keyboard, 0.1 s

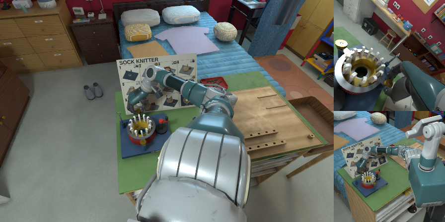R -143 645 537, -1 100 0, -94 -1 -33, 16, tips 14 31 124, 24 61 125, 7 65 125, -10 41 57, -22 41 52. Base. Head -70 50. Camera 741, 0 77 64, 100 0 0

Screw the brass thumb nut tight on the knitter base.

> a1 s1 e3 x15 little 0 1 -1
